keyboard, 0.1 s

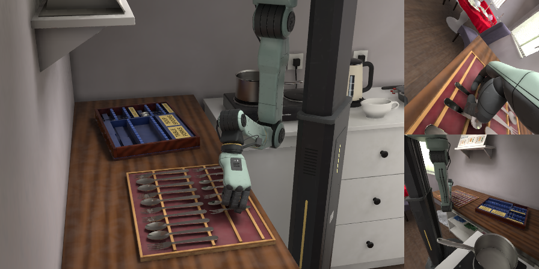R 93 790 1305, -18 98 2, 21 6 -98, 5, tips 22 39 129, 24 74 131, 8 52 89, -13 49 79. Base. Camera 813, 0 39 92, 100 0 0

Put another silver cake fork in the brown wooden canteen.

> f3 x1
